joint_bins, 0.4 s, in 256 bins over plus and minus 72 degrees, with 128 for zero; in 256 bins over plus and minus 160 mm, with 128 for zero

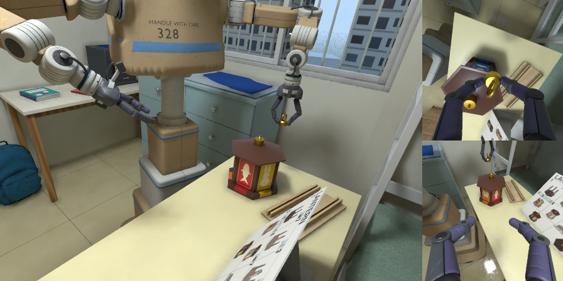R joints 32 82 -54 126 -34 18 141, 293 -222 338, 17 80 -57, 98 -21 0, 62, tips 0 -40 146, 0 39 147. L joints 90 45 -106 107 -74 -5 9, 361 304 253, 1 0 -100, 80 60 1, 25, tips 0 21 145, 0 -21 146. Torso joints 659. Base. Camera 914 -453 597, -72 53 -45, 56 82 7

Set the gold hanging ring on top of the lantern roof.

129 129 129 129 128 128 129 127 128 128 128 128 128 128 136 105 120 128 134 133 180 22 128 128 128 128 128 128 124 128 128 128
